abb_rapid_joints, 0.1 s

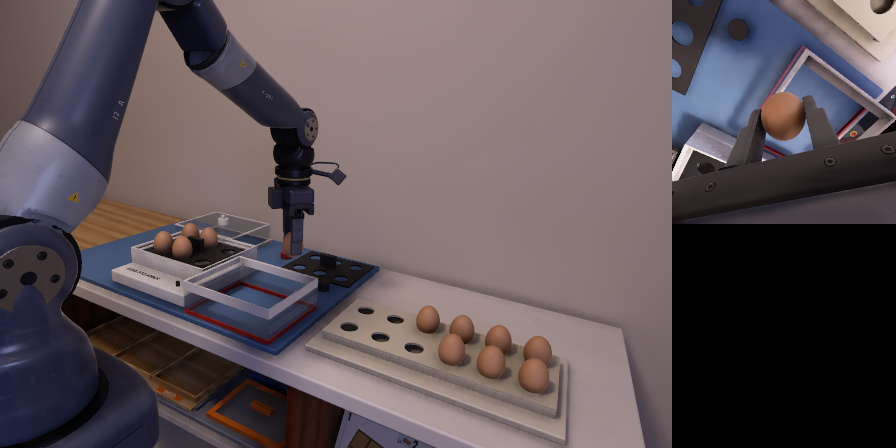R joints 5 36 84 -1 60 35, 525 -42 136, 0 -1 -100, -64 -77 1, 40. Torso joints 547. Base. Camera -139 -481 426, 85 44 -29, 48 -88 6
MoveAbsJ [5.0,36.0,84.0,-0.7,59.9,35.0], vmax, fine, tool0;
g_MoveTo 39.7;
Set_torso [546.6];
Set_base [0.0,0.0,0.0];

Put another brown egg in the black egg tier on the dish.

MoveAbsJ [-2.3,36.5,81.7,-0.3,61.7,42.0], vmax, fine, tool0;
g_MoveTo 33.9;
Set_base [0.0,0.1,0.0];
